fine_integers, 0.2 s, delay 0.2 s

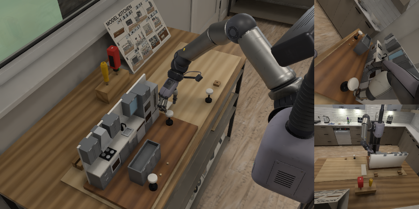R 511 -198 137, -1 1 -100, 26 97 0, 49, tips 12 9 105, 20 70 105, 5 70 105, -8 34 55. Base. Camera 102 584 993, 37 -62 -69, -88 -48 -4
51061,-19847,13670,-4102,-31086,-73,4872,1244,872,10457,2011,7008,10505,521,7000,10487,-809,3377,5520,0,0,0

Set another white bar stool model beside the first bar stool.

51030,-20088,10844,-4101,-31076,40,4910,1249,841,10458,2009,7027,10506,518,7018,10490,-811,3377,5462,0,7,1
